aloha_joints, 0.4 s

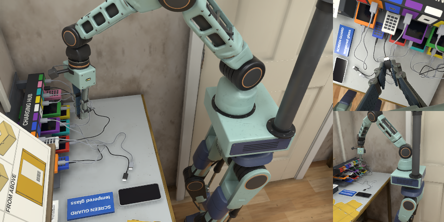R joints -15 35 -36 101 35 50 -73, 547 -79 202, 10 8 -99, 58 -82 -1, 16. Torso joints 434. Base. Camera 415 746 929, -15 -73 -67, -98 17 3
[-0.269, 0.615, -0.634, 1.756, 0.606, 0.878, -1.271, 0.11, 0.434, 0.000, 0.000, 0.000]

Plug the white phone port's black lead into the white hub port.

[-0.215, 0.854, -0.726, 1.386, 0.696, 1.023, -0.784, 0.00, 0.434, 0.000, 0.000, 0.000]
